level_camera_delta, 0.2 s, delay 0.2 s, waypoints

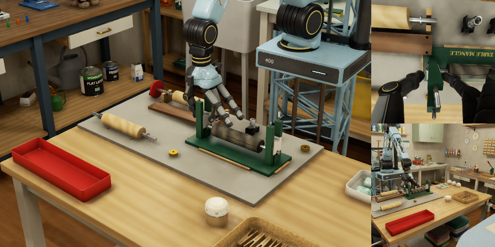R 40 830 1621, 3 100 -3, 76 -4 -65, 39, tips 0 -33 176, 30 125 156, 0 30 178, -30 125 157. Base. Camera 936, -1 47 88, 100 2 0

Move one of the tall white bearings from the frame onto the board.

R500500500500500500485t500506500i500500500m500493500r500500501
